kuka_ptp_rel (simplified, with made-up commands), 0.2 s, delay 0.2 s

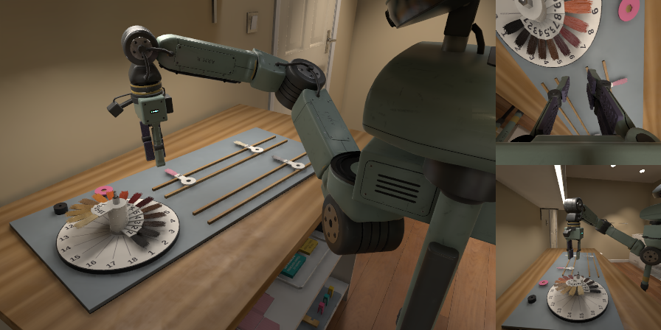R joints 49 114 -74 95 -65 106 -8, 696 17 147, -3 -6 -100, 86 -51 0, 30. Torso joints 574. Base. Camera 120 564 518, 46 -76 -45, -85 -53 3

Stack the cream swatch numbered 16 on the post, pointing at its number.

PTP_REL {A1 5.20, A2 -0.84, A3 -1.24, A4 -1.98, A5 -1.28, A6 -0.09, A7 1.74}
